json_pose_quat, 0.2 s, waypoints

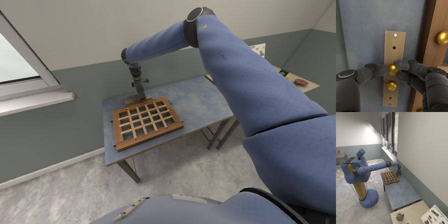R 881 153 29, 1 1 -100, -95 -32 -1, 16, tips 0 -20 158, 15 16 160, -15 19 160. Base. Head -5 47. Camera 138 -8 644, 67 -6 -74, -8 -100 0
{"arm": {"position": [0.881, 0.153, 0.029], "rotation": [0.005, -0.812, 0.583, -0.001], "gripper": 0.016, "thumb": [0.000, -0.020, 0.158], "index": [0.015, 0.016, 0.160], "middle": [-0.015, 0.019, 0.160]}, "base": [0.000, 0.000, 0.000], "head": [-0.085, 0.824]}

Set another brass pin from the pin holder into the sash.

{"arm": {"position": [0.860, 0.145, 0.059], "rotation": [-0.003, -0.813, 0.582, -0.002], "gripper": 0.001, "thumb": [0.000, -0.018, 0.157], "index": [0.015, 0.015, 0.159], "middle": [-0.015, 0.017, 0.159]}}
